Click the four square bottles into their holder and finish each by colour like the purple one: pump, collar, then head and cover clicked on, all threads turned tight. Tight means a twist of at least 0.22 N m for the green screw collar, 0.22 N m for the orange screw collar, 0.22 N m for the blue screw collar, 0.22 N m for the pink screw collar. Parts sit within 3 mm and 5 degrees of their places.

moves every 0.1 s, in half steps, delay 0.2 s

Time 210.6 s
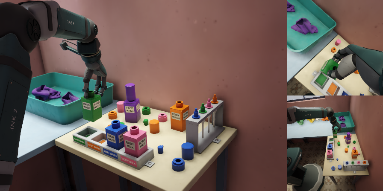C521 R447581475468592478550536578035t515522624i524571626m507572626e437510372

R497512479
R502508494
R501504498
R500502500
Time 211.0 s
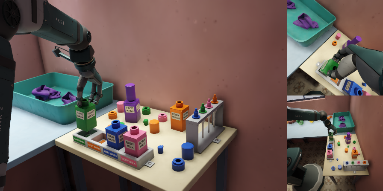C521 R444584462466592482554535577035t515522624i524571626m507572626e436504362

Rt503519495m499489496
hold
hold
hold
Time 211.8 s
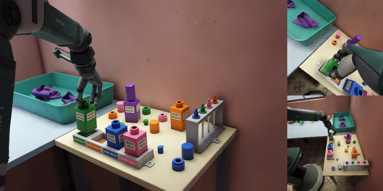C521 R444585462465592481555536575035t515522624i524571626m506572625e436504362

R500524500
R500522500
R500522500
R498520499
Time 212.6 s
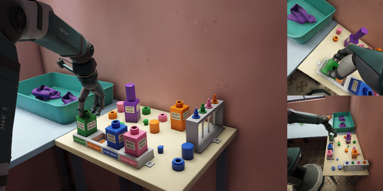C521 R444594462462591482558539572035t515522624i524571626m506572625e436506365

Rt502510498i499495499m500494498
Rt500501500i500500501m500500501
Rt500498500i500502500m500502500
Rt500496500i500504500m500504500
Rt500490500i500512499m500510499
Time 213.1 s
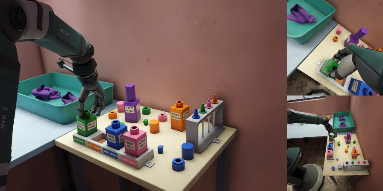C521 R444594462462591482558538572037t515521624i524572626m506573626e436506365

Rt500487499i500513499m500512499
Rt500492500i500508500m500508500
Rm500503500
hold
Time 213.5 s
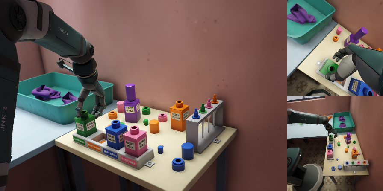C521 R444594462462591482558538572059t515510624i524584625m506584625e436506365

Rt500501500
R504486500
R513458501
R537444505501500498500
R567452507500500496500
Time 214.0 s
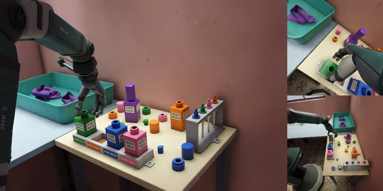C521 R444593462462591482558539572061t515509624i524585626m506585625e436506365

R588468511500502496500
R600482515500502496500
R606490513500500493500
R608496513500500493500
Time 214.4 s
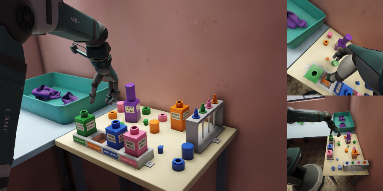C521 R460582464465592482560536572061t515509624i524585626m506585625e440506365

R608498513500500493500
R610498514500498493500
R608496513500498493500
R608496513500498493500
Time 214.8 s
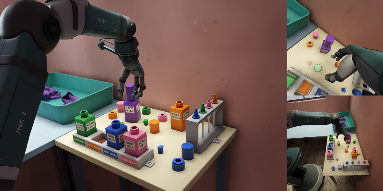C521 R483581467469593482561534572061t515509624i524585626m506585625e449511371

R607498515500496493500
R606500513500496493500
R599502512500496493500
R588504511499496494500
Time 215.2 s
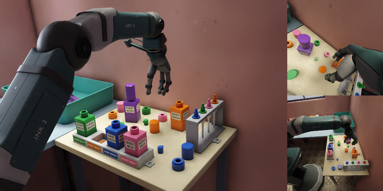C521 R507580470475595481561531573061t515509624i524585626m506585625e460522379

R566508509499496494500
R537510505
R517506499
R507504500
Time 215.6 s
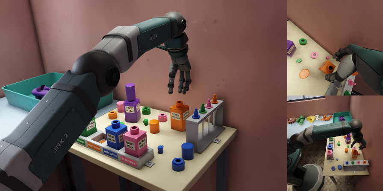C521 R522582472478595479560530574061t515509624i524585626m506585625e471538386

R502502501
hold
hold
hold
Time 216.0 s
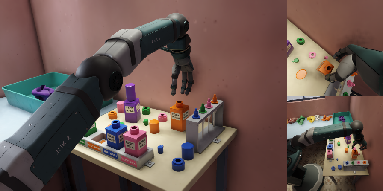C521 R525583472479596479560529575061t515509624i524585626m506585625e472541387

R500516500t500505500i500497499m500495500
R500534500
R500542500t500505500i500496500m500495500
R500542500t500504500i500495500m500495500
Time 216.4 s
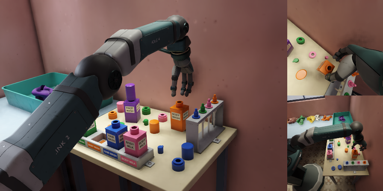C521 R525585472479596479560529575056t515511624i524583625m506583625e472540387

R500538500t500504500i500495500m500495500
R500530500t500504500i500495500m500495500
R500516500t500504500i500495500m500495500
Rt500503500i500495500m500495500
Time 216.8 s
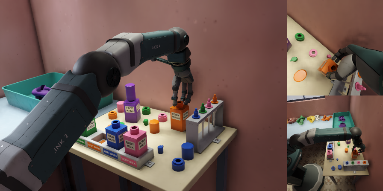C521 R525593472479596479560529575047t515516624i524578625m506577625e471538386

R500500500t500504500i500495500m500495500
Ri500495500m500495500
Rt500499500i500495500m500501500
Rt500504499i499499499m500498499
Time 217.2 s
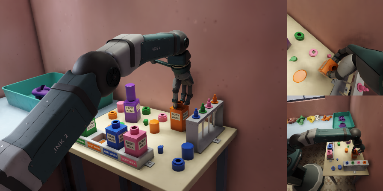C521 R525595472479596479560529575037t516519624i524572625m506571626e471538386

Rt500513498i499496499m500495498
R500496500t501521496i499493498m500491497
R497472498i499491498m500491497
R492444497t502519496i499490498m499489497
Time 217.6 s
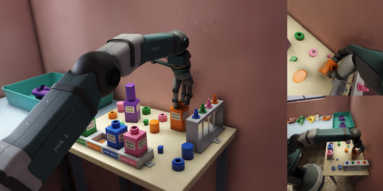C521 R525595472479596479560529575036t515520624i524570625m506571625e471538386

R477426492500500500500
R461424487501500503500
R442432479501502503500
R427444472501502503500
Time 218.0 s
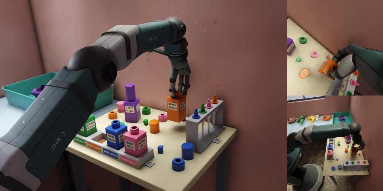C521 R521583471479596480560529575033t515522624i524570625m506570625e470535385

R417454470500502504500
R411460469500502504500
R409466467501500506500
R406466465
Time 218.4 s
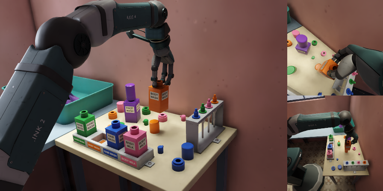C521 R505571465476595481560530574033t515522624i524569625m506570625e460520376

R406466468500500504500
R406468468500500504500
R406474468500498504500
R408482469500498504500
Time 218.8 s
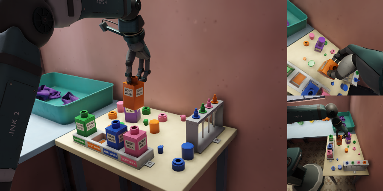C521 R485564458473595482559531574033t515522624i524569625m506570625e449507364

R418510473500498504500
R430540479500496504500
R450560485
R468570491
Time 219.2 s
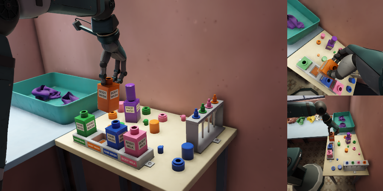C521 R466564451471594482557533576033t515522624i524569625m506570625e440501354

R482572495
R492566497
R497544501
R497524501
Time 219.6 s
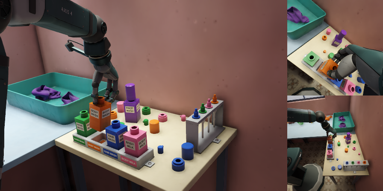C521 R460579450470593481555533576033t515522624i524569625m506570625e438500352

R498510499
R501504498
hold
hold
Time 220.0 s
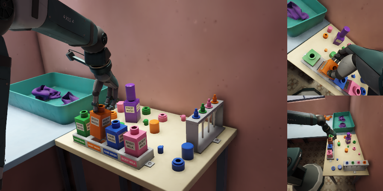C521 R459584449470593481555534576033t515522624i524569625m506570625e438500354

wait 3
R503504499503502499500
R503508499507506500500
R501514498
R501520498
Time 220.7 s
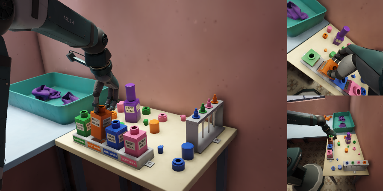C521 R460585449470594482556533576033t515522624i524569625m506570625e438500353

R500526500
R499524502
R497522501
R498520499
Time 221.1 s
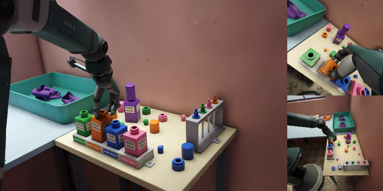C521 R460589449469594485557531576033t515522624i524569625m506570625e438500353

R500512500
R500506500t500520495
hold
hold
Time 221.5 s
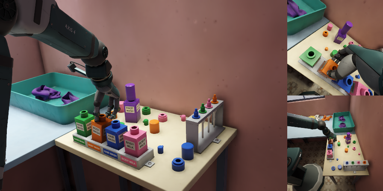C521 R459592450469594485557531576033t516521624i524569625m506569625e439501355

Rt500510498i499496499m500495498
Rt501500500i500501500m500500501
Rt500498500i500502500m500502500
Rt500497500i500504500m500505500
Rt499491500i500511500m500512500
Rt499488500i500513500m500513500
hold
Rt499497500
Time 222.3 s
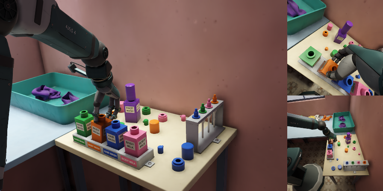C521 R459593450469594485557531576044t516516624i524574625m506575625e439501355

Rt500501500
Rt500502500
R500486500
R500464500
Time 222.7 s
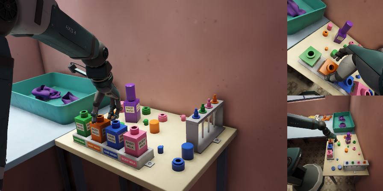C521 R459593450469594485557531576061t515508625i524584625m506584625e439501355

R500448500
R500442500
R500442500
R500450500
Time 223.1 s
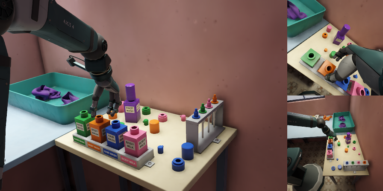C521 R459586450469594485557531576060t515509624i524584625m506585625e438500353

R500466500
R500484500
hold
hold
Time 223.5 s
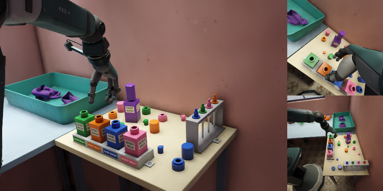C521 R459576450469594485557531576060t515509624i524584625m506585625e437499350

hold
R482506510506484494500t500505500i500495500m500495500
R463512517513468487500
R451514521516460482500i500495500m500495500
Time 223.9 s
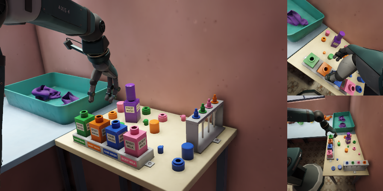C521 R459576450470594485556530577060t515509625i524584625m506584625e437499350

R446516525519458481500t500504500i500495500m500495500
R445520526520458480500t500504500i500495500m501495500
R444522524519458479500t500504500i500495500m501495500
R454526520515466484500t500504500i500495500m500495500
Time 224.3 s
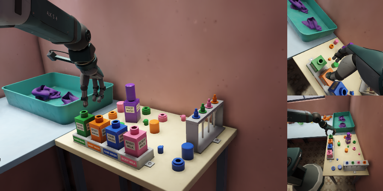C521 R451579454484598489537516592049t515514625i524578625m506578625e435498349

R464528515512476489500t500504500i500495500m500495500
R480518509507488493500t500504500i500496500m500495500
R492504502t500505500i500496500m500495500
Rt499505500i500496500m500495500
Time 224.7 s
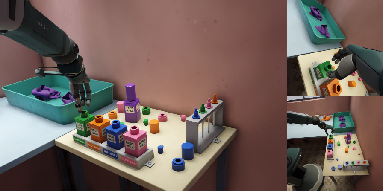C521 R441585459500600499512501599037t516519625i524571625m507571625e433498349

Rt499505500i500496500m500495500
R500500500500500500500t500505500i500495500m500495500
Rt500505500i500496500m500495500
Rt500505500i500495500m500495500
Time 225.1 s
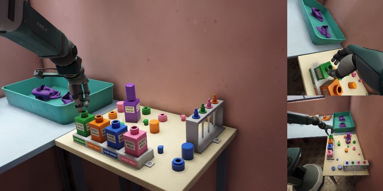C521 R441585459500600500511500599027t515524625i524567625m507566625e432498349

Rt500505500i500495500m500494500
Rt500505500i500495500m500494500
Rt500505500i500495500m500494500
Rt500506500i500495500m500494500
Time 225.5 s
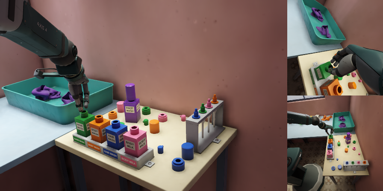C521 R441585459500600500511500599013t515531625i524560625m507558626e432499349

Rt500506500i500495500m500495500
Rt500506500i500495500
Rt500506500i500496500
R500506500t500503499i500498499m500498499
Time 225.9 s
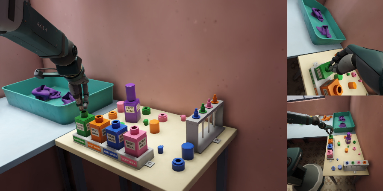C521 R441585459500600500511500599000t515538625i524554626m507551626e432499349

R500512500t500507498i499496499m499497498
R499518497t501511496i498495498m499495497
R499522497t500504499i499498500m500498499
R500526496i500498499
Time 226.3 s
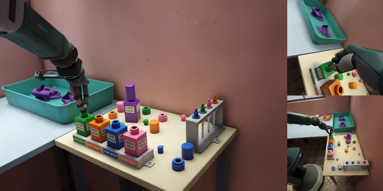C521 R441587460500600500511500599000t515542624i524551625m506550625e432499350

R500534496t501507497i499496498m500496498
R500534496t501511495i499494497m499494497
hold
hold
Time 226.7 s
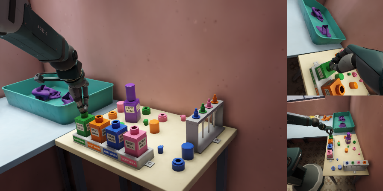C521 R441587459500600502511498599000t515543624i524551625m507550625e433499350

Ri498494498
R499530497
R501520498
R502508501
R502496501
R503484499
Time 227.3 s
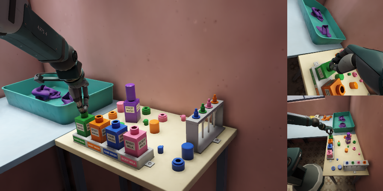C521 R441587459500600501511499599000t515543623i523550625m506549625e432499350

R516476489500504500500
R532478476500508500500
R548486462500512500500
R561496454500514500500
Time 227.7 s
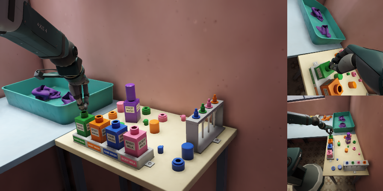C521 R442585458500600500512500599000t515543623i523550625m506549625e433498348

R553506458500512500500
R538512470500508500500
R521516485498504499500t501508498i499496499m500497499
R510516495t501502500i500499500m500499500
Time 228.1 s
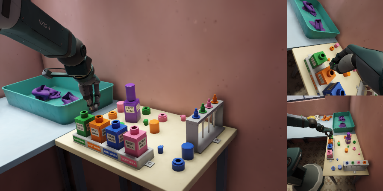C521 R452583451500600500520500598000t515543623i523550625m506549625e433497341

R504520498
R500522496i500499499m500499499
R499524494
R500532496t501508497i499497498m500497498
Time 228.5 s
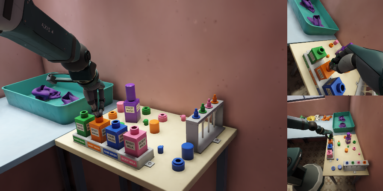C521 R455586448500600500523500597000t515542624i524550626m506550625e434497341

R502534497t501512495i498494497m500495497
R499530497i498494498
R501520498
R501508498t501511496
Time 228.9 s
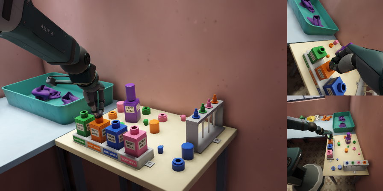C521 R455587448501600502523498597000t515543624i524551625m506550625e434496341

R503496499
R506484499m499495498
R516476489500504500500
R530478476500508500500
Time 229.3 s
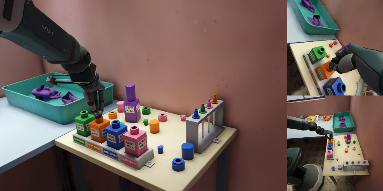C521 R455587448500600500523500597000t515543623i524550625m507549624e434497341

R548488462500514500500
R562496452500518500500
R554504456500514500500
R538512470500510500500t500503499i499498499m500498499
